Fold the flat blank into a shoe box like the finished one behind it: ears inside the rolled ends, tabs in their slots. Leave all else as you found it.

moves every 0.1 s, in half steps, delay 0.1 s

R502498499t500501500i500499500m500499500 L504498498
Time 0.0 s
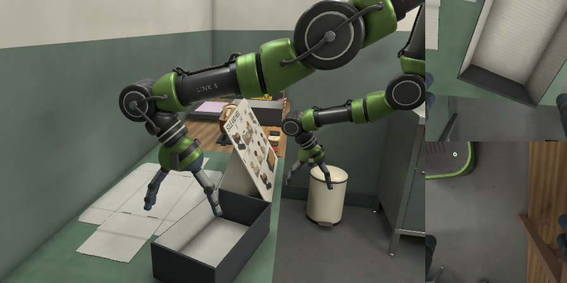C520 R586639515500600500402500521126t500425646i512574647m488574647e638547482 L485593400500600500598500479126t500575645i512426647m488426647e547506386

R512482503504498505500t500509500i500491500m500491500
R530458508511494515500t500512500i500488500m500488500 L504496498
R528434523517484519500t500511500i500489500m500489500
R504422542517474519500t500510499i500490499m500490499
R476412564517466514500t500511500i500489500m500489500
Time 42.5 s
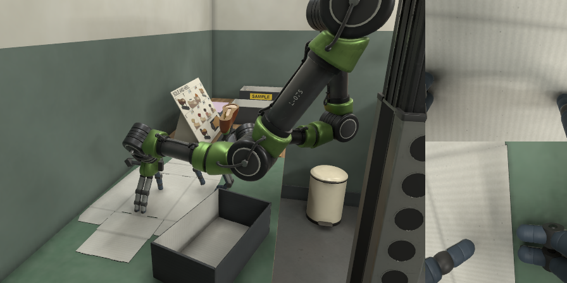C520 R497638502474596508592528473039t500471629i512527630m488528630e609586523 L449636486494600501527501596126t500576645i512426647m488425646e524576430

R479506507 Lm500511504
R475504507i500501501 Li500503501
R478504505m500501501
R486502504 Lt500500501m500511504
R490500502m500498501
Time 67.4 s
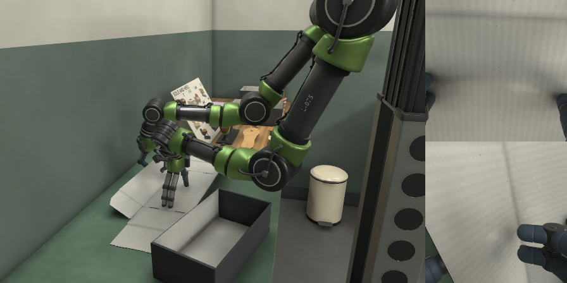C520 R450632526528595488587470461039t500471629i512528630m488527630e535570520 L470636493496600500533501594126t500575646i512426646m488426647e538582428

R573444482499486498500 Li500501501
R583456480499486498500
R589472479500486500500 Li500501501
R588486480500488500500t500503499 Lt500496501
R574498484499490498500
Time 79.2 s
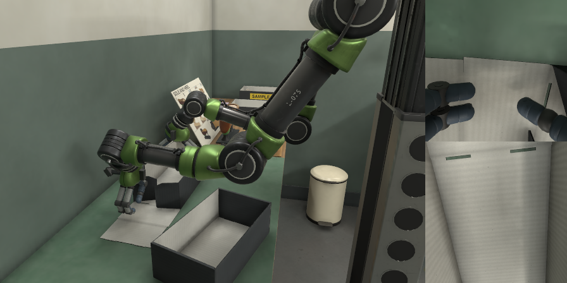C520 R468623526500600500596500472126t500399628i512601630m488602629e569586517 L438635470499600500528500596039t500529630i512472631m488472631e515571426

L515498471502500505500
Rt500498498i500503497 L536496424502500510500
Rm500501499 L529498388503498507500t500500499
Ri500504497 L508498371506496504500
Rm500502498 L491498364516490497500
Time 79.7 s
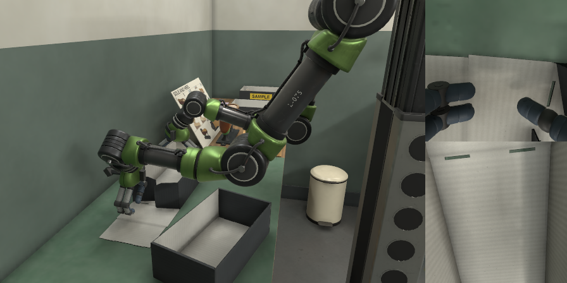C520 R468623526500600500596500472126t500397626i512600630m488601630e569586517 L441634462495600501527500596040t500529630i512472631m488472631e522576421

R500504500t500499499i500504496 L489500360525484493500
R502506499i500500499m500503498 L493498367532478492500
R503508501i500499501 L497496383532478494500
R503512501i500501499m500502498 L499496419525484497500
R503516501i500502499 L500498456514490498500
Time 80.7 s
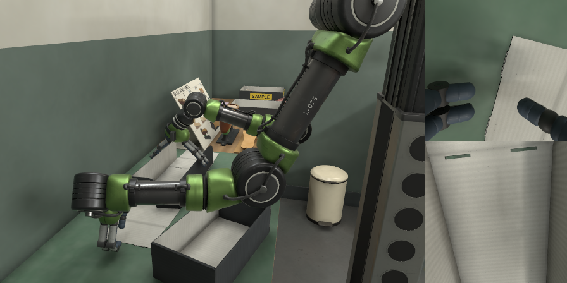C520 R468624526500600500596500472126t500397626i512604627m488603628e569586517 L439634429497597525511475596039t500529629i512472631m488472631e524578405

Ri500496503
Rm500501499
Ri500498501
L499500503
hold
Rm500501499
Ri500501500
hold
Rt500501500
Ri500497502 L506506508
Ri500496503 L513518518
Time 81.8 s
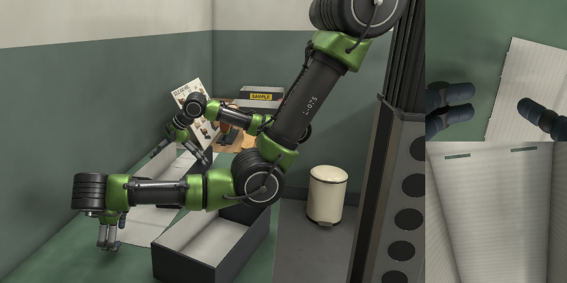C520 R468624526500600500596500472126t500399628i512605627m488603628e569586517 L439634429497597525511475596039t500529629i512472631m488472631e524578405

Ri500496503 L519526527
Rt500497498i500497502 L518524529
R504514498 L514516531
R502514495t500498498m500499500 L511506530
R499512494t500501501m500499500 L508502527
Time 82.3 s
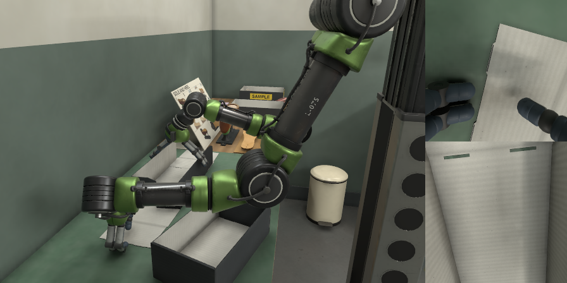C520 R468624525501600500596500472126t500394624i512601629m488603628e569586517 L442638434497597525511475596039t500529629i512472631m488472631e526580407

R499512492t500502502 L508502523
Rt500502501 L506502517
Rt500503503i500501500m500502499 L506504513502498499500m500506500
Rm500502498 Lm500509499
Rt500502502m500501499 L505502506m500511499
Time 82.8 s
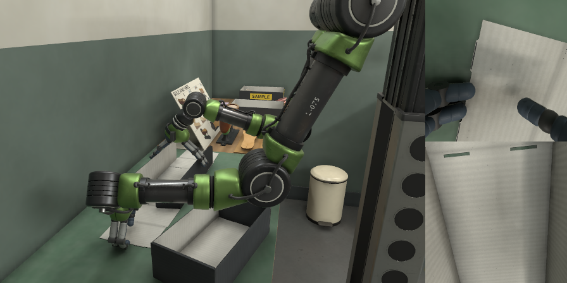C520 R468624525500600500596500473126t500395625i512605626m488604627e569586517 L442638437497597524511476596043t500529629i512472631m488464631e528580408

Ri500496503 L505498506m500513499
Rt500504504 L505494506m500514498
Rt500505504i500495504 L505488506m500516497
L505482506m500517496
L506474508m500519495
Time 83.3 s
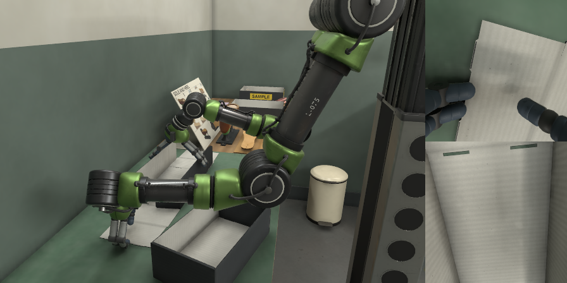C520 R468624525501600500596499473126t500396626i512603628m488603628e569586517 L442636437497597525511476596043t500529629i512472631m488464633e528580408

Rt500504503 L506470513m500520494
L508462518m500521493
Rm500499500 L509456525m500522493
Ri500496503 L512452532m500523492
R503512497 L514454540m500523492
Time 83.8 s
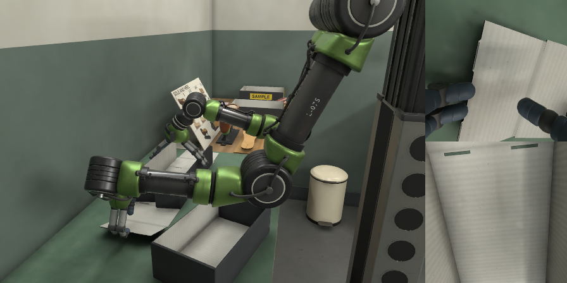C520 R468624525500600500596500473126t500398627i512603628m488602629e569586517 L443627439497597524511476596042t500529629i512472631m488467630e529581409

R504512498t500502502 L515458548m500523493
R503512501 L517464552m500520496
Rm500501499 L512476547m500511501
Rt500504503m500502499 L508484527m500493505
Lm500485506
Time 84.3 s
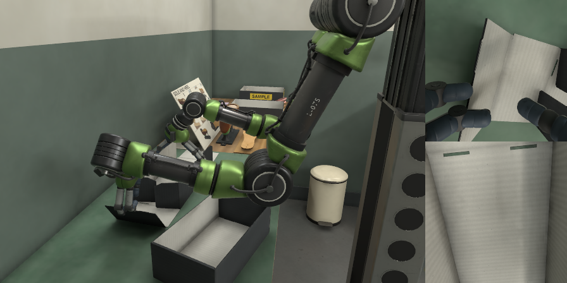C520 R468624525501600500596499473126t500396626i512602629m488603628e569586517 L445619448497597525511476596033t500529629i512470630m488488625e530581411

Ri500498502 Lm500485505
Ri500498502 Li500503501m500490503
Rm500497502 Li500505500m500492502
Ri500496503m500496503 Lm500492502
Rm500496503 Li500507499m500493503
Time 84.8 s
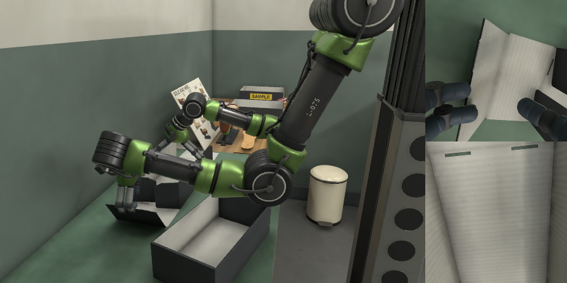C520 R468624525500600500596500473126t500398627i512604627m488604628e569586517 L445618448497597525510475596040t500529629i512468632m488475629e530581411

R504510500i500495503m500497502 L499502487i500508499m500493503
R504508500t500501501i500496503 L492498462i500509498m500493503
R504498500 L484504439i500510498m500493503
R503482501 L480520428i500507497m500495502
R503474501i500498501 L482550431i500499499m500502499
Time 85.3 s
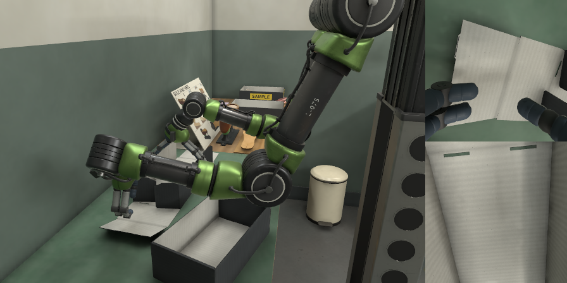C520 R468623525501600500596499473126t500397626i512601630m488601630e569586517 L443620440497597525510475596039t500529629i512477630m488468632e528581409

R503476501i500499501 L486580445i500496500m500504498
R503488501i500502499m500502499 L492588464i500496501
R503500501i500503498m500503498 L501580487
R503506501t500500499 L506556513m500501500
R503508501i500501499 L512530536
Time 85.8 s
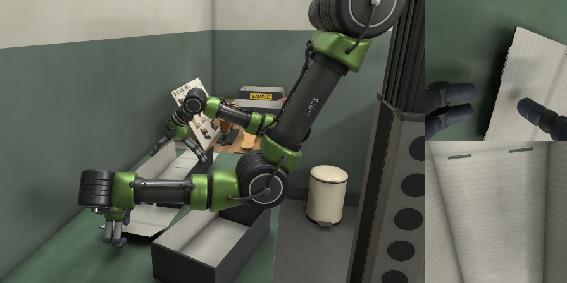C520 R468621525500600500596500472126t500398628i512602629m488603628e569586517 L441636433498597526510475596039t500529629i512473630m488472630e527580406

Rt500499499 L516508550
L517494552
Rt500496497 L513472544
Rt500497497m500499501 L511442534499500503500
Rt500497498 L511416534497500503500
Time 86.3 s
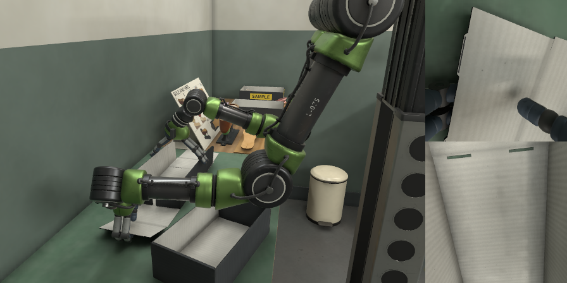C520 R468621525500600500596500472126t500398627i512602629m488603628e569586517 L444635442497597525511475596039t500529629i512473631m488472630e529581409

L515402544495500504500
L518398560494500505500
Rm500498501 L523400575494500505500
Rt500502501 L527408589494500505500
L530420601495500504500m500501500
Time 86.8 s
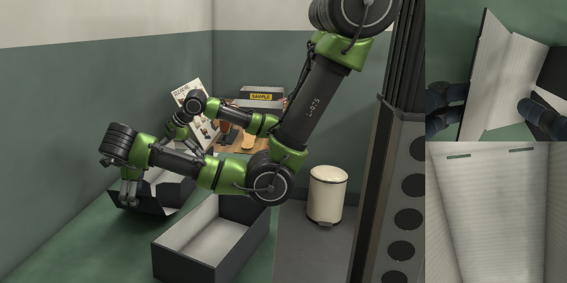C520 R468621525500600500596500472126t500394625i512602629m488601629e569586517 L447613455493598521511480597039t500529629i512473631m488472631e532582414

Rt500503502 L532438610494500507500
Rm500501499 L536454618494500507500
Rm500502499 L537472621494498507500
Rm500503498 L536488622494498505500
L530500601495498504500
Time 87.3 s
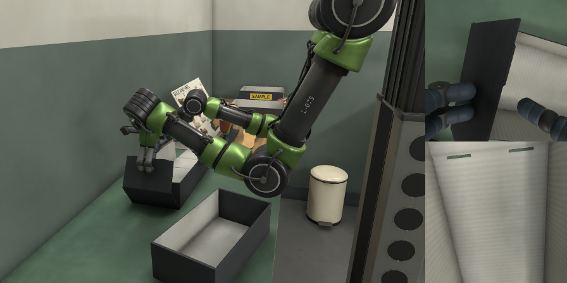C520 R468621525500600500596500472126t500399628i512602629m488603628e569586517 L454603480489598515511486598039t500529629i512473631m488472631e533581422

Rt500498498 L518502560
L509502525501500502500
Rt500497498m500499501 L503500503
Rt500497497
hold
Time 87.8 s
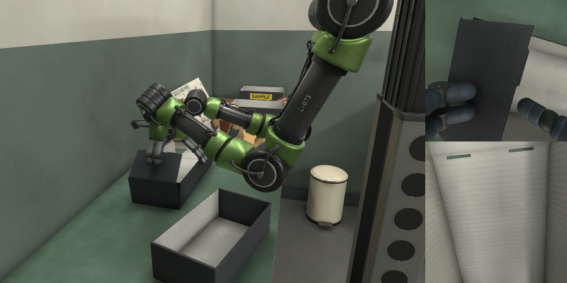C520 R468621525500600500596500472126t500395625i512602629m488603628e569586517 L456604488487598514511487598039t500529629i512473631m488472631e534581425

hold
hold
L501500497
R502502499i500501499
Rt500497497
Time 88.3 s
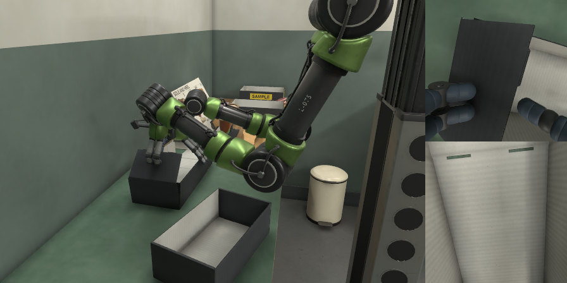C520 R468621525500600500596500472126t500398628i512602629m488603628e569586517 L456604488487598515511487598039t500529629i512473631m488472631e534581425

Rm500499501
hold
Rt500496497m500498501
Rt500496496 L501498493
L495490456
L488482411502498499500
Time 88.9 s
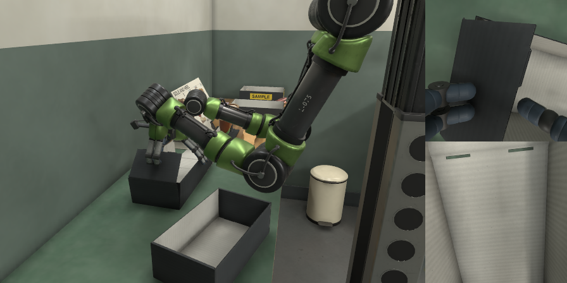C520 R468621525500600500596500472126t500396626i512602629m488601630e569586517 L456603486487598515511487598039t500529629i512473631m488472631e534581424

Rt500499499m500501499 L482480378504496500500
Ri500501500 L477484366506494499500
Rm500502498 L472492366509492500500
L469500365511490500500
L468510367512488501500
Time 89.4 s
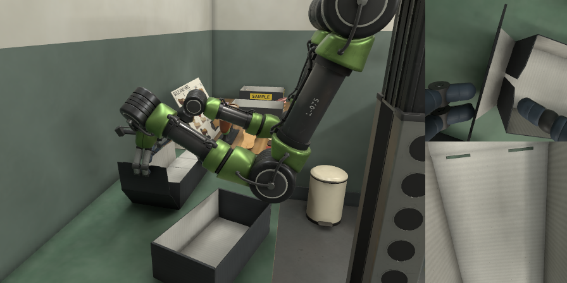C520 R468621525500600500596500472126t500396626i512604628m488600630e569586517 L451601461487597519508482598039t500529629i512473631m488472631e535583417

Ri500498501m500503498 L468518367514488502500
Rt500500499m500504497 L470526375513488505500
Rt500501500 L472536385513490505500
Rm500499500 L474558398510492507500
Ri500499500m500499501 L476580408510494507500
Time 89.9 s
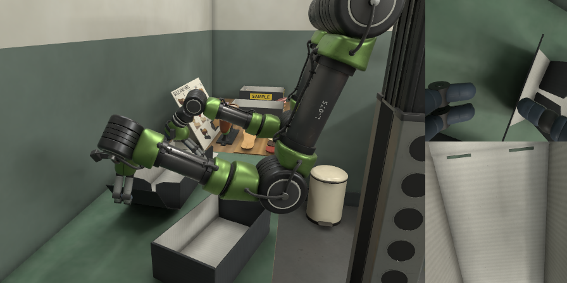C520 R468621525500600500596501472126t500400629i512602629m488603628e569586517 L444607432482594528500471596039t500529629i512473631m488472631e537583406

Rt500496496 L480596428507496506500
Rt500495496i500501499 L487604451504496505500
Rt500495495 L499608492
Rt500495495 L510602526
Ri500502498 L517566552
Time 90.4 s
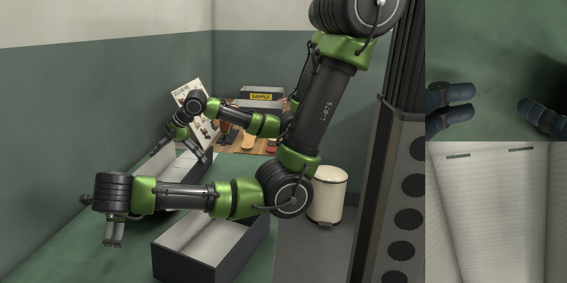C520 R468621525500600501596500472126t500399628i512601629m488603628e569586517 L441630424479593532498467595039t500529629i512473631m488472631e539584404

Ri500502498 L519520562498502501500
Rt500495495 L517466567498504501500
Ri500503497 L518430569498508501500
Rt500494495 L519418575497510499500
L521422580497512499500
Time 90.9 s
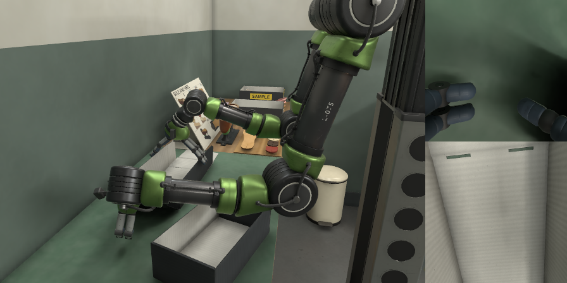C520 R468621525500600501596500472126t500398627i512601629m488603628e569586517 L444626437479593531501469595039t500529629i512473631m488472631e542585407

Ri500504497 L522434587498512496500
L524444592498510496500
Rt500502501 L528458595498510496500
Rt500503502i500499500 L529470599498510496500
Rt500504503i500498502m500498501 L531480602498512496500
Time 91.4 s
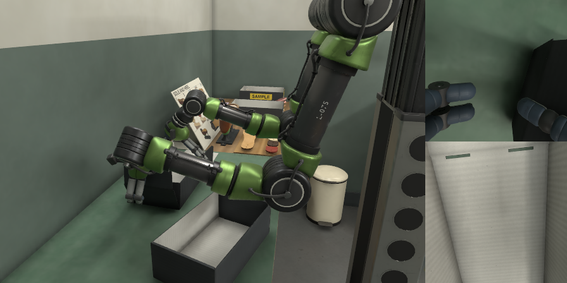C520 R468621525500600500596500472126t500395625i512605627m488603628e569586517 L449614456484594530508471595039t500529629i512473631m488472631e541585411

L531488602496514495500
R503504501 L528498595490520498500
R503506501t500497497 L523508584486524498500
R503510501t500496496m500501499 L515520563488524497500t500500501
R502512499 L509530544492522497500
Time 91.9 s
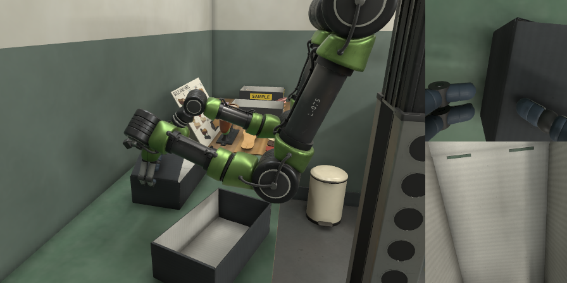C520 R468621525500600501596501472126t500399628i512603628m488600630e569586517 L455614477491596525522478595037t500527628i512473631m488472631e536583419

R502514499t500495495i500499500m500502498 L506540528498516495500t500502502
Rm500502498 L504544518501510493500t500502501
R503512501t500494495i500498501 L502546510507506490500t500502501
Rm500503498 L501546502512504488500
Rt500495496i500502499 L499548494517502490500
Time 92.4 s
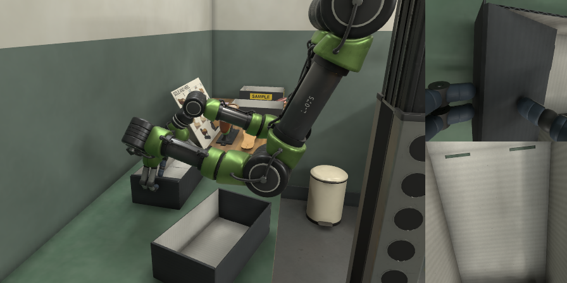C520 R468623525500600500596500472126t500396626i512601630m488601630e569586517 L456622482498597526528476593039t500529630i512473631m488472631e533581421

Rt500499499m500503498 L499548487522502490500t500501500
R502502499t500501501i500501499 L496544482525500491500
Rt500503502m500499500 L494538476525500493500
Rt500503503m500498501 L495526480518500496500t500499500
Rt500503502m500498501
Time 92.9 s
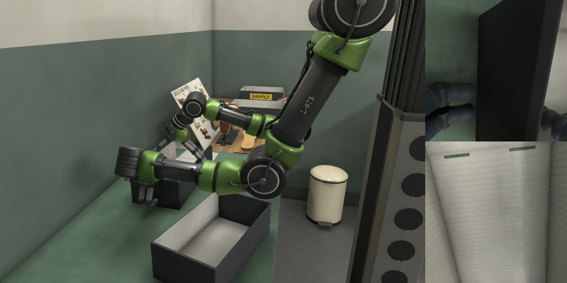C520 R468623525500600500596500472126t500396626i512602629m488602629e569586517 L455632478505590543527458586041t500531630i512473631m488472631e531581418

hold
Lt500498499
L502500499500500500500
Ri500501499m500502498 Lt500499499i500504500m500504500
Rt500498498 L501498497505500498500i500505500m500505500
L500498496510502498500i500505500m500505500
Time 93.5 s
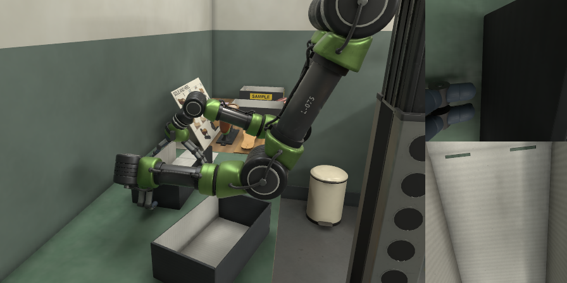C520 R468623525500600500596500472126t500399628i512602629m488601629e569586517 L455632478505590544527456586039t500530629i512474631m488474631e531581417

Rm500503498 L499498494512502497500i500505500m500505500
Rt500497498i500502499 L499496494512502497500t500499500i500505500m500505500
Rt500497497m500502498 L501496493512500497500t500499500i500505500m500505500
L502496495512500497500t500499500i500505500m500505500
Rt500501500m500499501 L502496495510500498500i500505500m500505500
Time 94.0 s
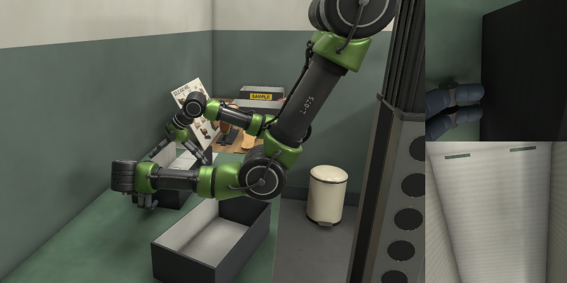C520 R468623525500600500596500472126t500395625i512605627m488604627e569586517 L455632477508586551526449582033t500531630i512482631m488482631e529581416

Ri500498502 L501496497508500499500i500505500m500505500
Ri500497502 Lt500502500i500505500m500505500
Rm500499501 L499498498504500498500i500505500m500505500
Ri500496502m500498501 Li500505500m500505500
Ri500497502m500497502 Li500505500m500505500
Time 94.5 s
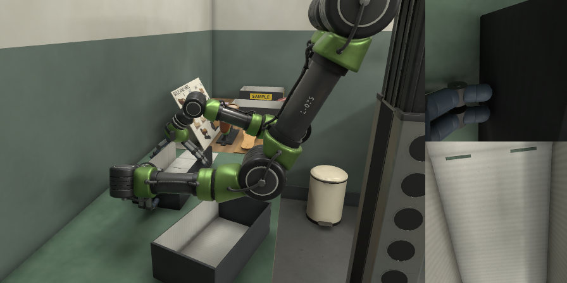C520 R468623525500600501596500472126t500399628i512603628m488605627e569586517 L455632477509583555526445579028t500534631i512489631m488489631e529580416

Rt500496497 L502498499i500505500m500505500
Rt500496496 Li500502500m500503500
Ri500501499 L503502501t500495498i500502498m500502498
L503508501t500489496i500505496m500505496
Rt500498498m500501499 L503514501t500484494i500508495m500508495
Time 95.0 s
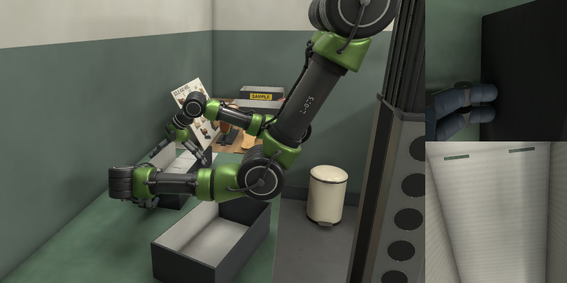C520 R468623525500600500596500473126t500397626i512600630m488601629e569586517 L455632477509583555526444579025t500535631i512493631m488492631e529580416

L503518501t500487495
Ri500502498m500502499 L503520501t500489496i500508497m500508497
L503522503i500508498m500508498
Rt500499499i500503498m500501499 L505526502
Ri500503497 L505530502t500494498i500504499m500505499
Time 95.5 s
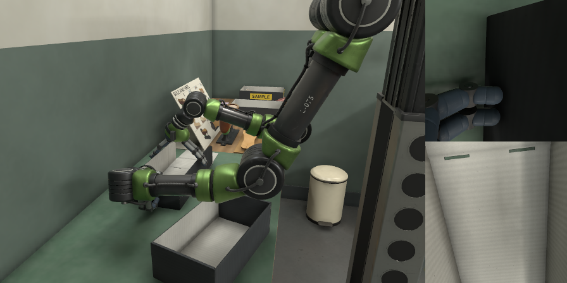C520 R468623525500600500596500472126t500396626i512601630m488604628e569586517 L454634476509583555526445579010t500525626i512498627m488498627e528580416

Rt500500499 L506532504t500497500i500502500m500502500
Ri500502498 L506534504t500499501i500500502m500500502
Rt500500499 Lt500500502i500498503m500498503
hold
Rt500497497
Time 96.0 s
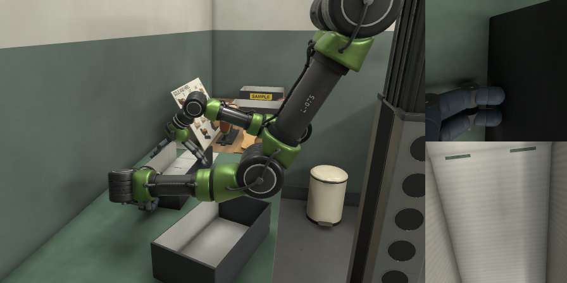C520 R468623525500600500596500472126t500399628i512602628m488602628e569586517 L454635476508583555526445579016t500531628i512498628m488498628e527579416

Rt500496496 Lm500500501
Rt500495496 Lt500494500i500500501
hold
Rt500497497
hold
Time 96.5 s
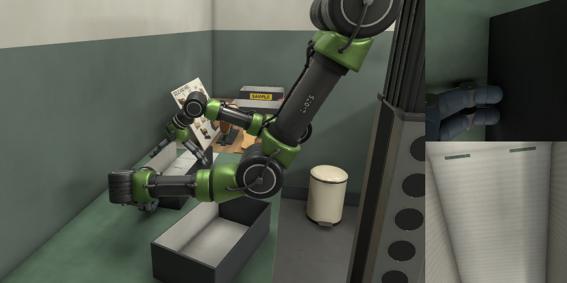C520 R468623525500600500596500472126t500394624i512603628m488602629e569586517 L454635476508583556526444579018t500532628i512497629m488497628e527579416

hold
Rt500499499 L508516503t500497500
L508506503t500501500i500501500
Rt500499499 L508498503t500502502i500498500m500499500
L506490504t500503505i500497500m500497500
L506482504t500503507i500496500m500496500
